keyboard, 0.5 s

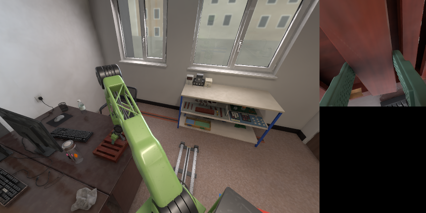R -430 933 741, -39 92 6, -33 -8 -94, 55. Base. Camera 979, 0 58 81, 100 0 0

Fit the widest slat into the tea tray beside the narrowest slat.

> d2 f3 w3 i1 j2 x9
